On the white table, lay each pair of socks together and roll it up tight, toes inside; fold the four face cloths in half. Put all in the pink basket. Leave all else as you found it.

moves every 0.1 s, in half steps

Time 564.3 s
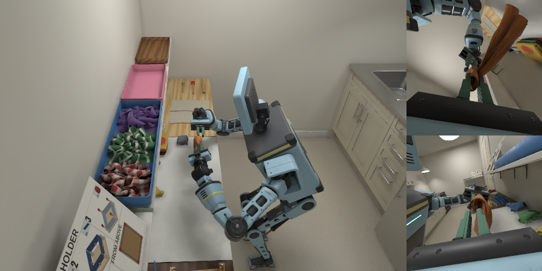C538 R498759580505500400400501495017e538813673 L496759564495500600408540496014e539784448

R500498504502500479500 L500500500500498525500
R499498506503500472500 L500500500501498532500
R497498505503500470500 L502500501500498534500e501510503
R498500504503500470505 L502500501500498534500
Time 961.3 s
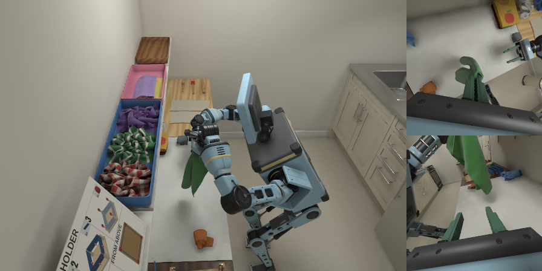C538 R495792585505531405400500495051e553788684 L493742524475591532551484585003e534731445

R503498495 L499496502507470490500
R504496493499500502500 L499496502507470490500
R501496494497500501500 L499496502507472490500
R499498493 L499496502509470491500
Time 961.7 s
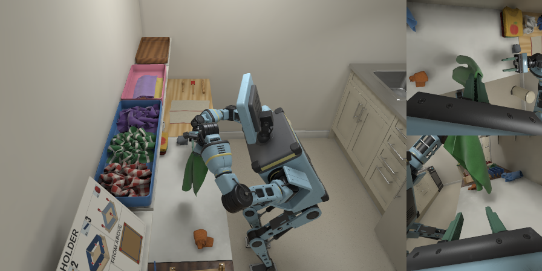C538 R495791583505530405400499495051e552788684 L493741524474591532530476592003e535729446

R501498494 L499496502510470490500
R501498494 L499498502508470489500
R501498494 L499498502506470489500
R501498494497500501500e498496499 L499496502507472490500
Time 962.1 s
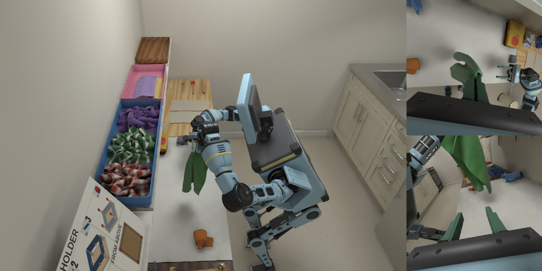C538 R495791582505530405400500495051e552789683 L493741525474591532506469595003e536728446

R501498494 L499496502508472489500
R501498494 L499496502509470487500
R501496494 L498498504508470489500
R503496495498500499500 L498498504508472489500e506490501
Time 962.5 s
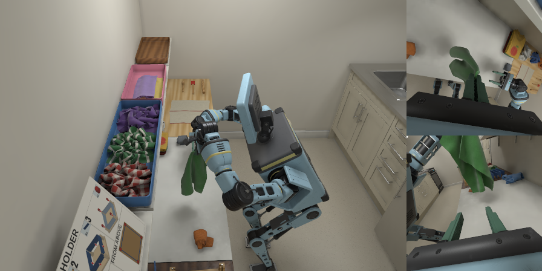C538 R495790581505529404400499495051e551788683 L492740525475591532482463591003e536727446

R503496495 L499496502508472489500
R501498494 L499496502508470489500
R501496494 L499496502508470489500
R501498494 L499496502508470489500
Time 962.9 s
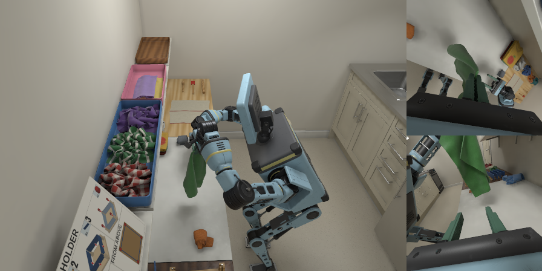C538 R496789579505528404400500495051e551789683 L492739526476591533459460582003e537725447

R501498494497500501500 L499496502508472489500
R501498494 L499498502508472489500
R501496494 L499498502508470489500
R501496494 L499496502508470489500
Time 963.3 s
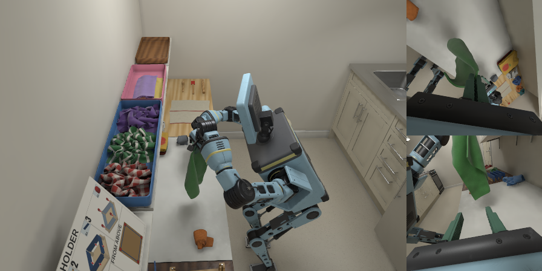C538 R496789578505527404400499495051e550789682 L492739526476591533439459568003e537724447

R501498494498500499500 L499496502508472489500
R501498494 L499496502508472489500
R501496494 L497496501508470489500
R501496494 L497496501508470489500e494506503
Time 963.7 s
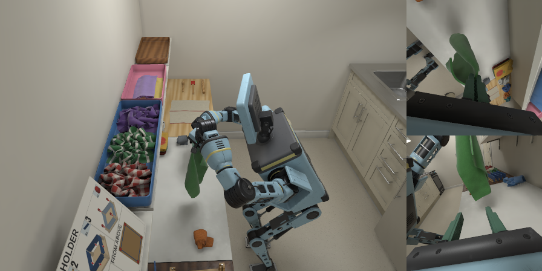C538 R496788577505526404400500495051e549790682 L492738527477591534422462550003e537723447

R501496494497500501500 L498496504508472489500
L498498504508472489500
R502498496 L499498502507478490500
R502498496 L500498500506484494500
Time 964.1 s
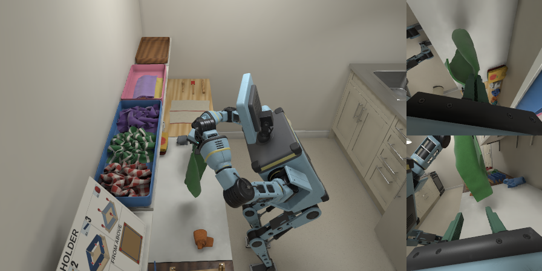C538 R497787576505525403400499495051e549790682 L491737527477591535411466532003e537724448

hold
hold
hold
hold
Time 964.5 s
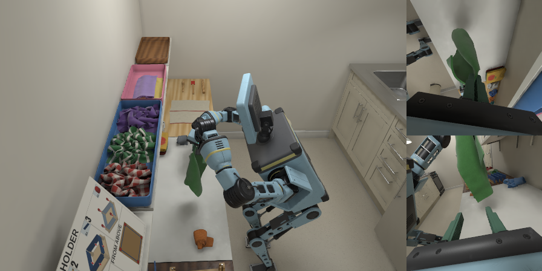C538 R497787575505525403400499495051e549790681 L491737527477591535410466528003e537724448

hold
hold
hold
hold
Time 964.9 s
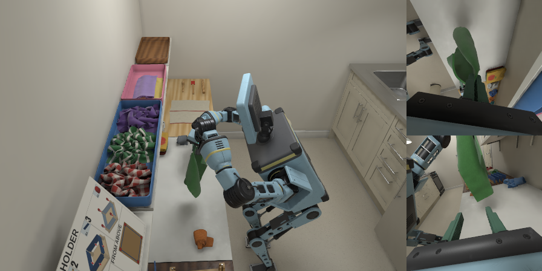C538 R497787575505525403400499495051e549790681 L491737527477591536410466528003e537724448

hold
hold
hold
hold
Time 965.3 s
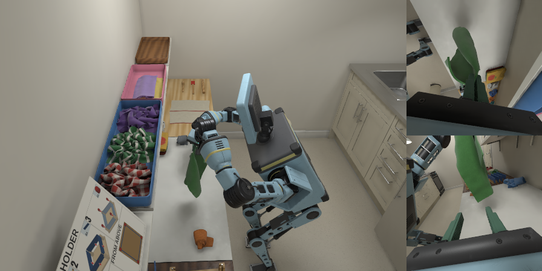C538 R497787575505525403400499495051e549790681 L491737527477591536410466528003e537724448

hold
hold
hold
hold
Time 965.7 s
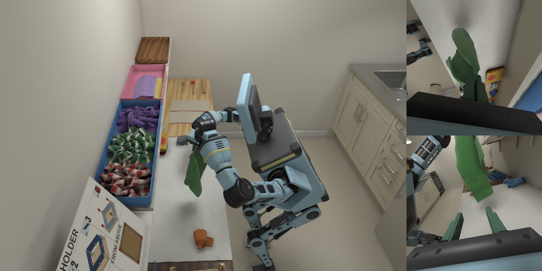C538 R497787575505525403400499495051e549790681 L491737527477591536410466528003e537724448

hold
hold
hold
hold
